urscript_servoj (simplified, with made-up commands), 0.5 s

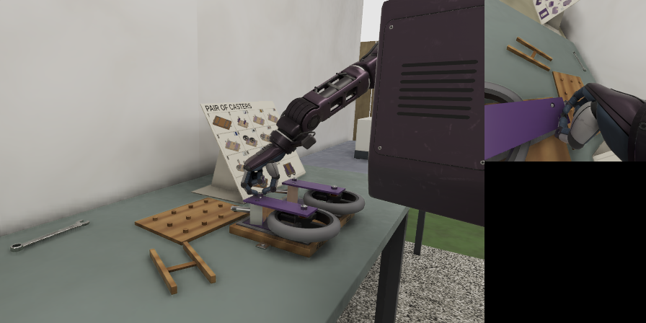R joints 106 42 -127 121 62 -29 38, 437 -53 78, -1 -1 -100, 56 83 -1, 3, tips 14 27 89, 16 48 92, 6 37 53, -8 34 48, -18 34 44. Torso joints 640. Base. Camera -88 435 307, 75 -63 -21, -64 -77 1
servoj([1.8525, 0.7389, -2.2194, 2.1163, 1.0852, -0.5067, 0.6639])
rq_move(245)
set_thumb([0.014, 0.027, 0.089])
set_index([0.016, 0.048, 0.092])
set_middle([0.006, 0.037, 0.053])
set_ring([-0.008, 0.034, 0.048])
set_little([-0.018, 0.034, 0.044])
set_torso([0.640])
set_base([0.000, 0.000, 0.0000])

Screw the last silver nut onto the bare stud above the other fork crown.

servoj([1.6864, 0.6131, -2.0184, 2.2798, 0.7211, -1.3125, 1.8026])
rq_move(255)
set_thumb([0.015, 0.030, 0.088])
set_index([0.017, 0.040, 0.088])
set_little([-0.018, 0.034, 0.043])
set_base([0.000, 0.000, -0.0001])
